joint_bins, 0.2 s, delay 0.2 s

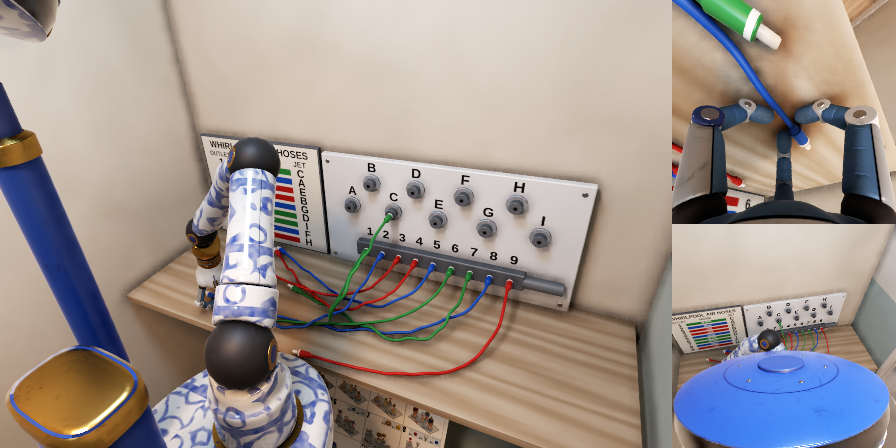R joints -22 47 40 108 -54 35 -15, 358 389 881, 10 13 -99, -36 93 8, 26, tips 0 -21 133, 18 11 132, -18 10 132. Torso joints 581. Base. Camera -284 -413 1655, 73 46 -50, 49 -87 -7

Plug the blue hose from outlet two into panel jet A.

128 128 128 128 128 128 128 23 128 130 128 126 127 128 130 126 128 128 128 128 128
